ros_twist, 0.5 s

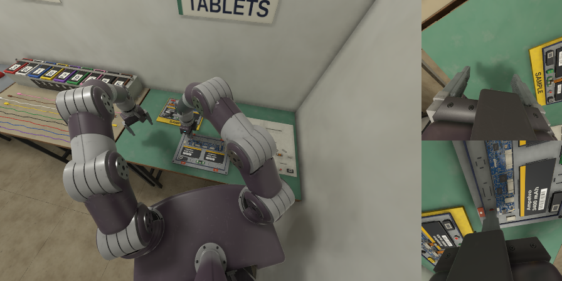R 482 4 29, 0 1 -100, -90 44 0, 0. L 546 243 86, 1 0 -100, 50 -87 1, 94. Base. Camera 9 -13 722, 51 -11 -85, -21 -98 0

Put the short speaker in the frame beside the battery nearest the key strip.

right_twist: {linear: {x: -0.015, y: -0.026, z: 0.053}, angular: {x: 0.00, y: 0.00, z: 0.00}}
right_gripper: {position: 0.034}
left_twist: {linear: {x: -0.001, y: 0.000, z: 0.001}, angular: {x: 0.00, y: 0.00, z: 0.00}}
left_gripper: {position: 0.094}
cmd_vel: {linear: {x: 0.000, y: 0.000}, angular: {z: 0.000}}
